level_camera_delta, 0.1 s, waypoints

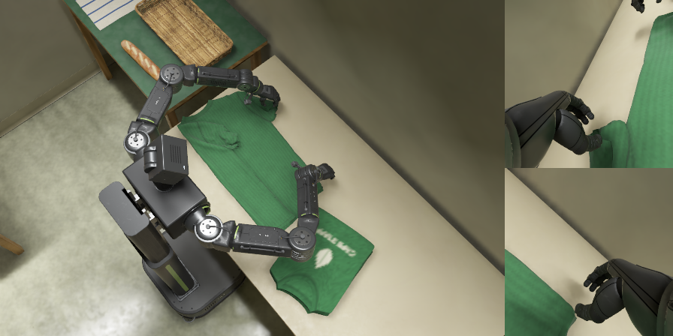R 200 1943 803, 0 100 0, 80 0 60, 30, tips 13 19 104, 18 61 105, 4 61 105, -11 63 102, -23 64 92. L -3 1942 1141, 0 100 -1, -100 0 -2, 27, tips 13 -20 104, 18 -60 105, 3 -60 105, -10 -61 103, -23 -63 91. Base. Camera 2030, -4 92 40, 100 4 0

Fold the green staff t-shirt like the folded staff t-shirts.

R497530499500502500502t500498500i500501500m500500500r500500500l500500500 L517530497501522500503t500503500i500499500m500500500r500500500l500499500 B501500500
